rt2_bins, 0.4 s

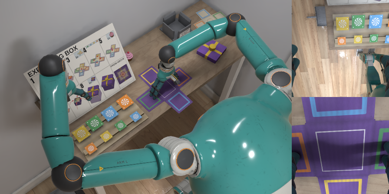R 461 -22 796, 0 -1 -100, -13 99 -1, 126, tips 0 -75 146, 12 75 146, -12 75 146. L 430 423 1077, 0 0 -100, 0 -100 0, 126, tips 0 75 145, 12 -74 147, -12 -74 147. Base. Camera -162 503 2021, 43 -29 -85, -56 -83 0

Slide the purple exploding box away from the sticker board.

0 143 117 129 128 129 127 0 128 128 128 128 128 128 128 128 128 128 128 128 128 128 128 0 128 128 128 128 128 128 128 128 128 128 128 128
